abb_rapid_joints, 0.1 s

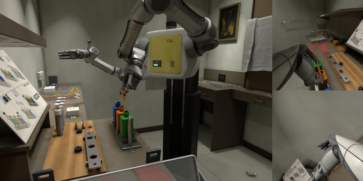R joints -28 45 55 113 -79 43 -123, 410 -560 376, 76 65 -3, 65 -76 -9, 104, tips 9 -10 133, 25 112 135, 7 113 135, -11 113 131. L joints 113 20 -104 119 -109 98 13, 482 15 198, 49 -16 -86, -47 -88 -11, 30, tips 13 -18 134, 16 -80 135, 7 -48 68, -11 -47 60. Torso joints 723. Base. Camera 1033 573 361, -74 -65 -20, -66 75 -1
T_ROB_R: MoveAbsJ [-27.8,45.0,54.9,113.5,-79.4,43.2,-122.6], vmax, fine, tool0;
T_ROB_R: g_MoveTo 103.7;
T_ROB_R: Set_thumb [8.8,-10.0,133.1];
T_ROB_R: Set_index [24.9,112.2,134.9];
T_ROB_R: Set_middle [6.5,112.7,135.3];
T_ROB_R: Set_ring [-11.4,113.1,131.4];
T_ROB_L: MoveAbsJ [113.3,19.6,-103.7,119.4,-109.0,98.1,13.5], vmax, fine, tool0;
T_ROB_L: g_MoveTo 29.6;
T_ROB_L: Set_thumb [13.3,-18.0,133.7];
T_ROB_L: Set_index [16.3,-79.7,135.2];
T_ROB_L: Set_middle [6.7,-48.0,67.6];
T_ROB_L: Set_ring [-10.7,-46.8,60.2];
Set_torso [722.9];
Set_base [0.0,0.0,0.0];

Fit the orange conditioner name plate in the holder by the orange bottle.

T_ROB_R: MoveAbsJ [-27.7,44.9,54.8,113.3,-79.4,43.3,-122.8], vmax, fine, tool0;
T_ROB_L: MoveAbsJ [111.8,16.4,-109.5,120.6,-110.9,96.5,18.9], vmax, fine, tool0;
T_ROB_L: g_MoveTo 14.6;
T_ROB_L: Set_thumb [14.3,-26.9,132.7];
T_ROB_L: Set_index [17.1,-71.4,134.0];
T_ROB_L: Set_middle [6.7,-48.0,67.5];
T_ROB_L: Set_ring [-10.7,-46.9,60.3];
Set_base [-0.2,0.1,0.0];
